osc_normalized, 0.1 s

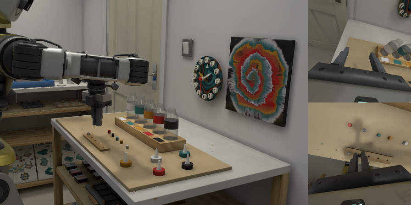R 380 -11 78, 2 1 -100, 26 -97 -1, 10. L 534 250 173, 81 -15 -57, -19 -98 0, 62. Base. Camera -306 -1143 448, 64 74 -21, 76 -65 3

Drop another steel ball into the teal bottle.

[0.108, 0.000, 0.112, 0.008, -0.033, 0.017, 0.87, 0.000, 0.000, 0.000, 0.000, 0.000, 0.000, -0.13, 0.000, 0.000, 0.000]
